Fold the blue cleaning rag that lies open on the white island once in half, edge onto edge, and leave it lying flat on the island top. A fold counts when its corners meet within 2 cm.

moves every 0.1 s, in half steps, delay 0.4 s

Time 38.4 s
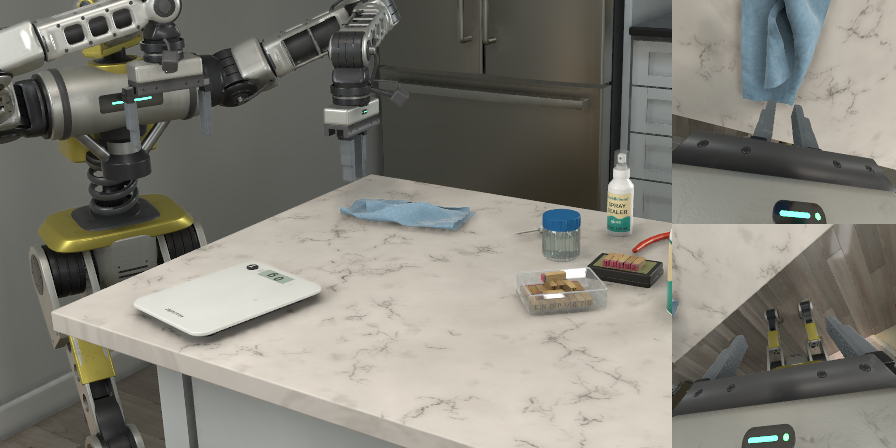C518 R428608693500600500413500452110e363569666 L502633713497600494450493413023e514573785

hold
hold
L496504499504480499494
L491508495508460499500
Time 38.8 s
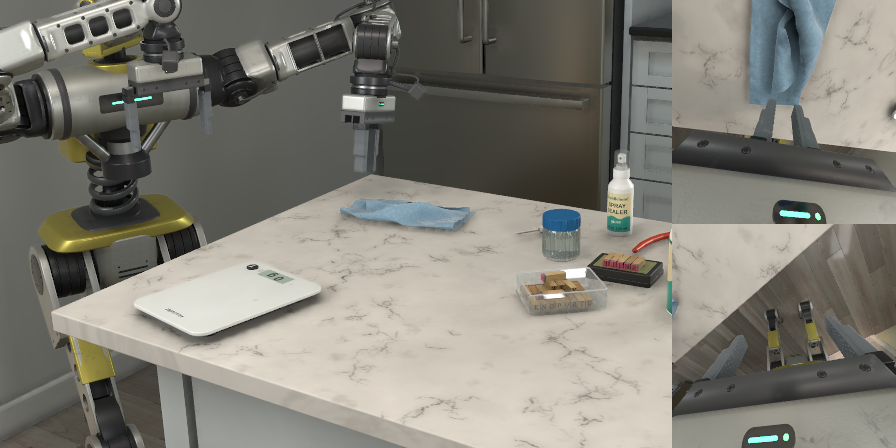C518 R428608693500600500413500452110e363569666 L506632716489598482451479415023e515582798

L489510493510448501500e499488480
L489512493510440501500e499488478
L491518495510438501500e497482476
L491520495510436501500e496482474
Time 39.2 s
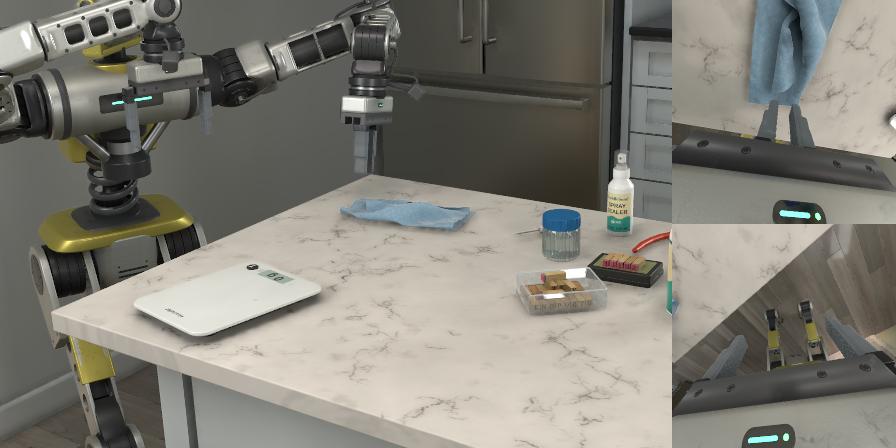C518 R428608693500600500413500452110e363569666 L505633716491598483460481410017e515581798

L494520497512436500500e498486474
L494522499512436502500
L496522501510436503500
L496524501510438501500
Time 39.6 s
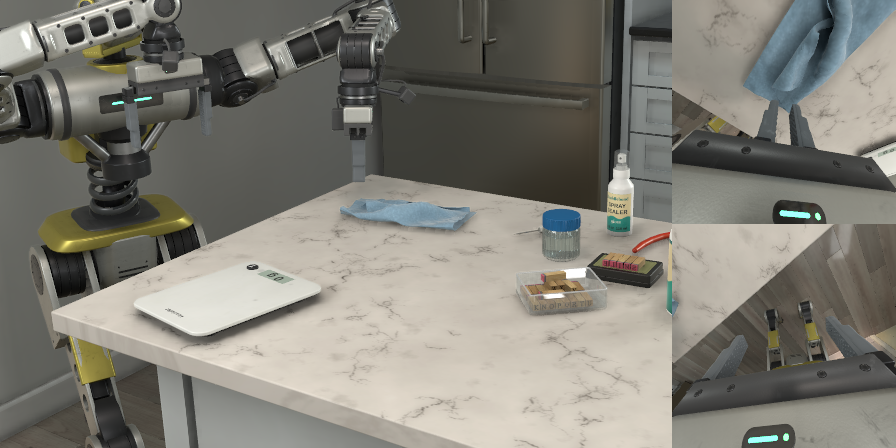C518 R428608693500600500413500452110e363569666 L503636715497599488502488401017e515578793

L498530500508452501500
L498534500506468499500
L500534500504484499500
L498530500
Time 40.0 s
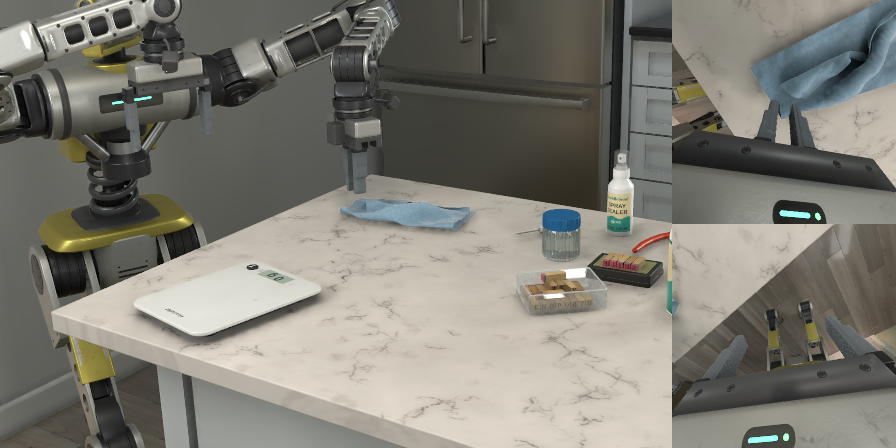C518 R428608693500600500413500452110e363569666 L502641715500600496548497412017e514575787

L500518500
L500506500498500500500
hold
hold
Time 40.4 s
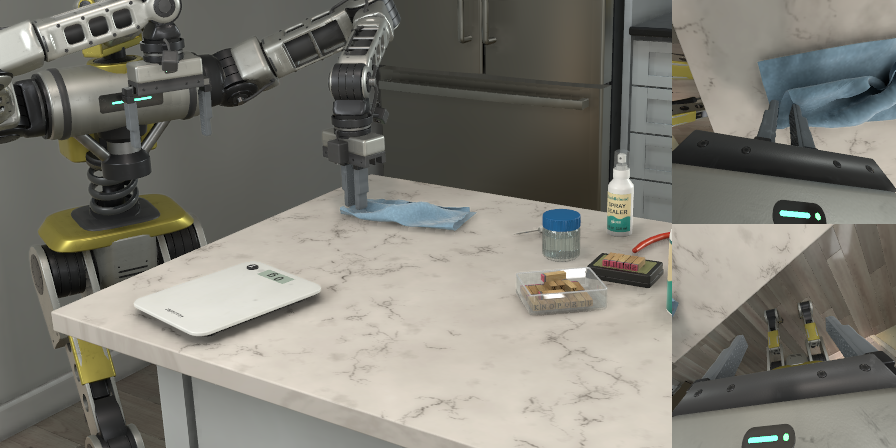C518 R428608693500600500413500452110e363569666 L502648715500600501565501424017e514574783

L500502500500500500496
hold
L500502502502500502497
hold
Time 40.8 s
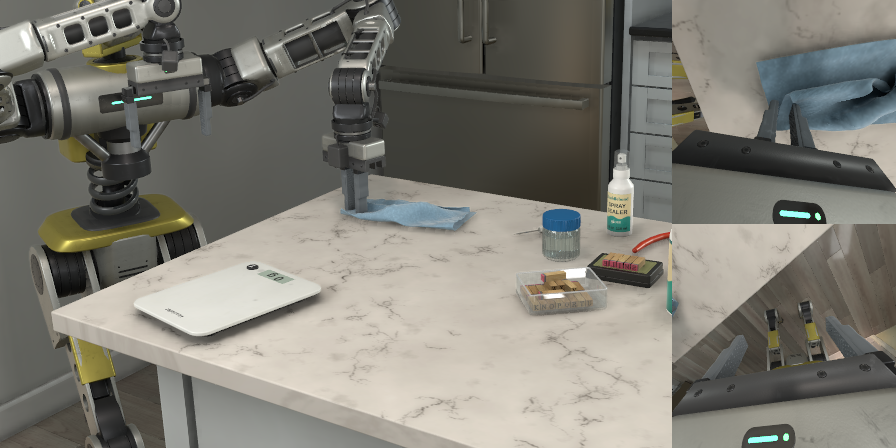C518 R428608693500600500413500452110e363569666 L502649714500600500565500424017e514574783

L500502500500500500497
hold
L500504502500502500497
hold
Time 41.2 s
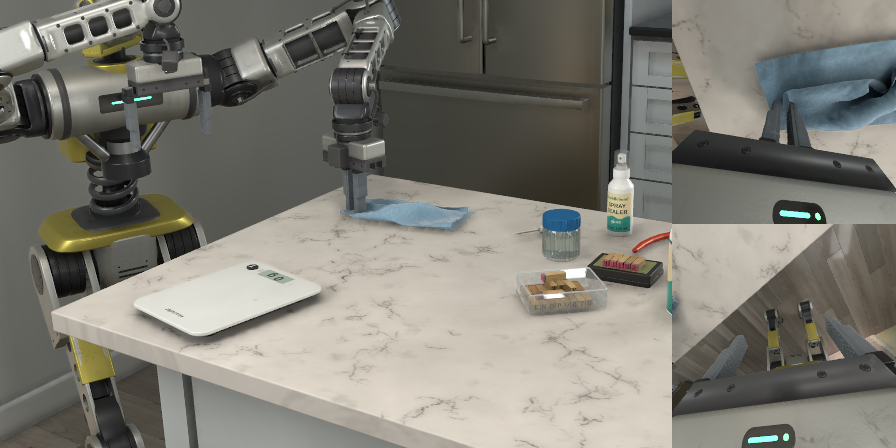C518 R428608693500600500413500452110e363569666 L502649714500600500566500425010e514574783

hold
hold
hold
L500502502502500500506
